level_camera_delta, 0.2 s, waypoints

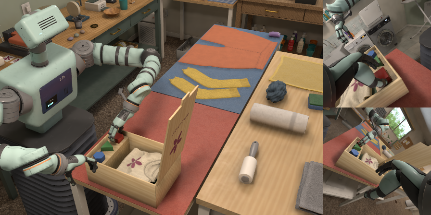R -271 812 774, 13 98 12, 73 -17 66, 60, tips 12 3 105, 17 76 105, 3 76 105. L -200 878 1054, -23 97 8, 46 4 89, 43, tips 13 -15 105, 17 -71 105, 4 -70 105. Base. Camera 1004, -2 58 81, 100 3 0

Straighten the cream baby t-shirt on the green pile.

R500500500500500500501t500500500i500500500m500501500 L500488499500500500501t500500500i500500500m500501500 B500500500
